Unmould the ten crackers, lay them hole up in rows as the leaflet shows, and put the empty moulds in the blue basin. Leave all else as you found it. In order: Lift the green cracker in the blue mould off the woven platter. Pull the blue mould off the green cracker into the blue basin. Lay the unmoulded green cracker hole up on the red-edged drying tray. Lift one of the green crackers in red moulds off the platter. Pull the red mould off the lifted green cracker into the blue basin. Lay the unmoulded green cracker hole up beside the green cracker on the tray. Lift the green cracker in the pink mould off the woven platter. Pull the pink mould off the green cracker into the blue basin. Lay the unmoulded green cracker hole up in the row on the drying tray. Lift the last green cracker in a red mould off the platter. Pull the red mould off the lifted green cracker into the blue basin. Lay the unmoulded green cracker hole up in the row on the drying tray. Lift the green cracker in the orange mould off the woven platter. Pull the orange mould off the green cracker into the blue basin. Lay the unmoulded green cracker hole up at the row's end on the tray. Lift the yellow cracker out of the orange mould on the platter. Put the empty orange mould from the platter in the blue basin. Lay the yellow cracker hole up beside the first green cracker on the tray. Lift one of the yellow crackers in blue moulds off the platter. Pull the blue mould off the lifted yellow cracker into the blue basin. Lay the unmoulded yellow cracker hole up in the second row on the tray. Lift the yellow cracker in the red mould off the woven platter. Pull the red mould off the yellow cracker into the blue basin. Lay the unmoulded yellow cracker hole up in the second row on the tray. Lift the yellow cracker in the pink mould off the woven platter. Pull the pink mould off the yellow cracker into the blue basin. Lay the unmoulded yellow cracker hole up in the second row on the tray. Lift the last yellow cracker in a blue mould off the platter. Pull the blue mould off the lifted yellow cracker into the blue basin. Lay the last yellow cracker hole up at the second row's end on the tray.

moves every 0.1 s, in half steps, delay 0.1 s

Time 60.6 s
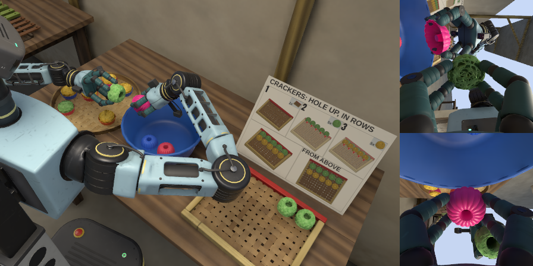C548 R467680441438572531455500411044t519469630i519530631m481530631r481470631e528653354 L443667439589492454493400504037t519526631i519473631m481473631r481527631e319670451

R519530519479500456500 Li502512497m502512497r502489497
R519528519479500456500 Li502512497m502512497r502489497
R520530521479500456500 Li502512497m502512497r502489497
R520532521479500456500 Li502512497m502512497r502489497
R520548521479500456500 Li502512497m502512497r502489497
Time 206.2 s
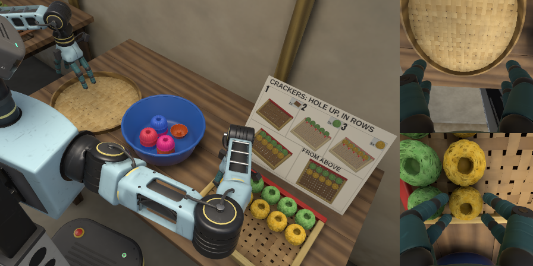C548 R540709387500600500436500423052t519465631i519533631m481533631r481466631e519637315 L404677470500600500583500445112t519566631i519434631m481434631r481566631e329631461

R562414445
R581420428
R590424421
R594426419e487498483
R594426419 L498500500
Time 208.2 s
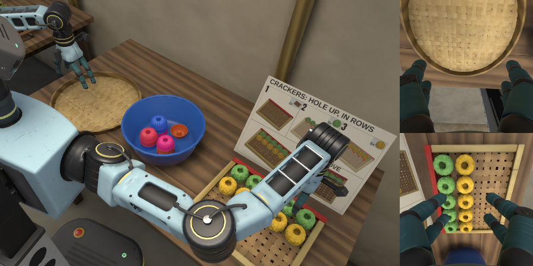C548 R577674355500600500436500423056t519464631i519536631m481536631r481464631e516633311 L404677470500600500583500445112t519566631i519434631m481434631r481566631e329631461

done
